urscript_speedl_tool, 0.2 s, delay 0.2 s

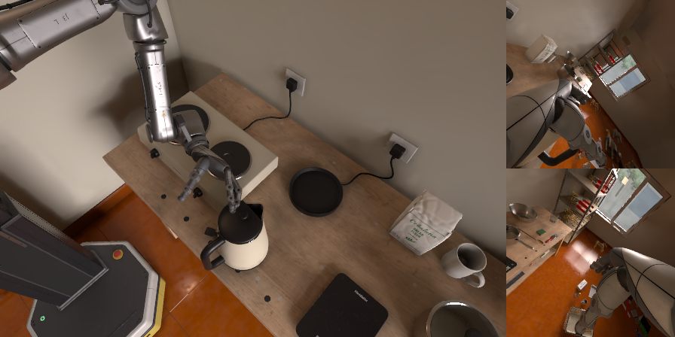R -223 309 -161, 0 100 0, 73 0 -69, 104, tips 9 -10 133, 25 112 135, 7 113 135, -11 113 131. L -119 690 335, -18 7 -98, -98 -9 17, 104, tips 9 10 133, 25 -112 135, 6 -113 135, -11 -113 131. Camera 1790, -1 85 52, 100 1 0

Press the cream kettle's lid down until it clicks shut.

speedl(in_tool([0.000, 0.000, 0.000, 0.00, 0.00, 0.00]), a=5) # right
rq_move(0) # right
set_thumb([0.000, 0.000, 0.000]) # right
set_index([0.000, 0.000, 0.000]) # right
set_middle([0.000, 0.000, 0.000]) # right
set_ring([0.000, 0.000, 0.000]) # right
speedl(in_tool([-0.005, -0.007, -0.004, 0.00, 0.00, 0.00]), a=5) # left
rq_move(0) # left
set_thumb([0.000, 0.000, 0.000]) # left
set_index([0.000, 0.000, 0.000]) # left
set_middle([0.000, 0.000, 0.000]) # left
set_ring([0.000, 0.000, 0.000]) # left
